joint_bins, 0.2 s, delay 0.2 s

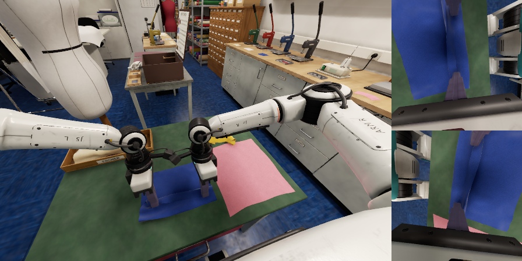R joints 87 33 -105 110 -81 79 -15, 325 -114 803, -29 0 -96, 96 0 -29, 0. L joints 105 15 -127 101 -61 61 157, 346 65 803, -29 0 -96, -96 0 29, 0. Torso joints 324. Base. Head -17 43. Camera 149 -25 1299, 70 -22 -68, -30 -95 0

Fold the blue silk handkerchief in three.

128 128 128 128 128 128 128 0 128 128 128 128 128 128 128 0 128 128 128 128 128 128
